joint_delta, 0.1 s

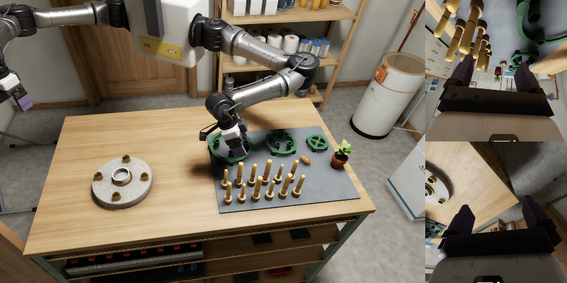R joints 100 36 -90 77 96 -97 42, 619 -234 281, 0 0 -100, 0 -100 0, 94. L joints 87 80 -93 121 71 -108 -30, 380 480 167, -12 44 -89, -94 -33 -4, 80. Torso joints 357. Base. Camera 1030 642 882, -63 -26 -73, -40 92 2

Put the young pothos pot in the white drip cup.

L494573501513450492422500 B500500500
